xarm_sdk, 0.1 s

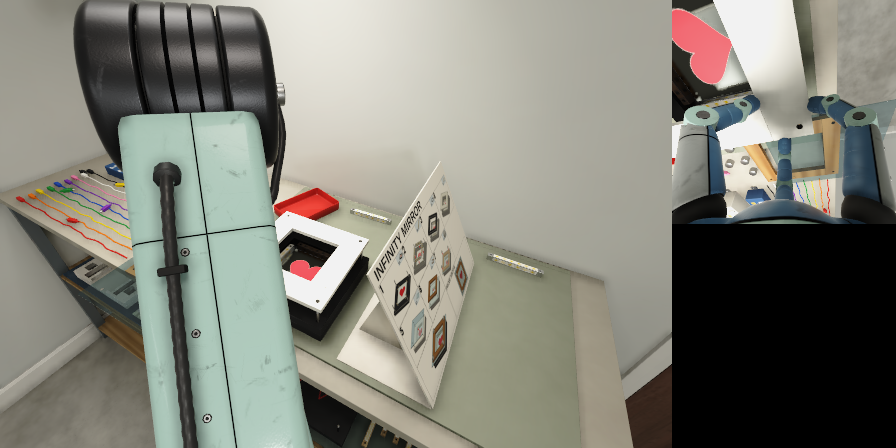R 499 125 953, 0 -2 -100, -24 97 -2, 59, tips 0 -39 146, 31 19 146, -31 19 146. Base. Camera -11 -26 1445, 79 -7 -61, -7 -100 3
arm.set_servo_cartesian([498.9, 125.5, 953.3, -178.7, -0.1, -165.9])
arm.set_gripper_position(353)
arm.move_thumb(0.0, -38.5, 145.9)
arm.move_index(31.4, 19.4, 145.6)
arm.move_middle(-31.5, 19.4, 145.7)
base.move(0.0, 0.0, 0.0)

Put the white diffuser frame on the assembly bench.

arm.set_servo_cartesian([500.7, 135.0, 965.3, -178.3, -0.6, -158.9])
arm.set_gripper_position(264)
arm.move_thumb(0.0, -1.5, 129.3)
arm.move_index(-9.7, -6.5, 119.6)
arm.move_middle(11.2, -6.6, 117.9)
